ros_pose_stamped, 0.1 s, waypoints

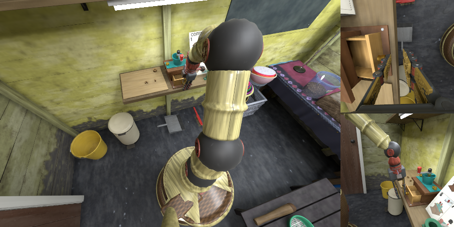R 516 -307 829, 23 -7 -97, -92 30 -24, 29. Base. Camera 32 149 1485, 44 -30 -84, -56 -83 0
pose: {position: {x: 0.5156, y: -0.3066, z: 0.8286}, orientation: {x: -0.586, y: 0.801, z: -0.096, w: 0.075}}
gripper: {position: 0.0294}
base: {forward: 0.0000, left: 0.0000, turn_left: 0.000}

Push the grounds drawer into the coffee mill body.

pose: {position: {x: 0.5382, y: -0.3137, z: 0.8285}, orientation: {x: -0.585, y: 0.801, z: -0.100, w: 0.077}}
gripper: {position: 0.0295}
base: {forward: 0.0002, left: -0.0001, turn_left: 0.000}
